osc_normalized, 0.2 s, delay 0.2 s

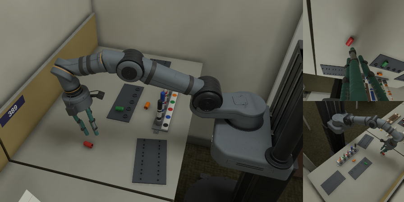R 636 131 829, -24 -1 -97, 88 -43 -21, 34. Base. Camera 223 851 1705, 17 -73 -66, -97 -26 3

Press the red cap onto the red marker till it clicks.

[0.009, 0.006, -0.020, 0.011, 0.008, 0.036, 0.46, 0.000, 0.000, 0.000]
